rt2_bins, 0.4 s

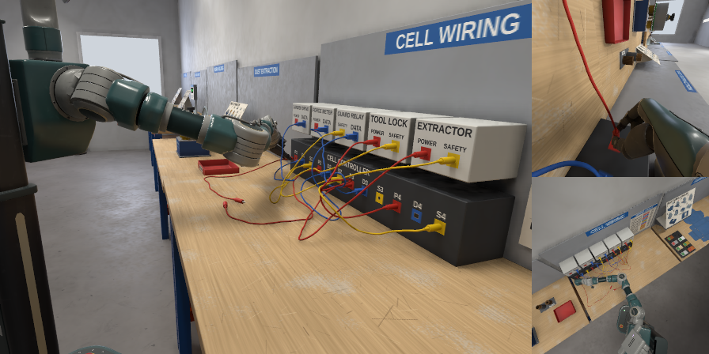R 734 -341 71, 62 -50 -60, 63 78 0, 1, tips 15 36 124, 16 58 126, 7 45 62, -10 43 55, -22 42 51. Base. Camera -490 -848 339, 87 42 -25, 44 -90 1

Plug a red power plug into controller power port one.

0 132 124 128 128 129 127 255 128 128 128 128 128 128 128 128 128 128 128 128 128 128 128 128 128 128
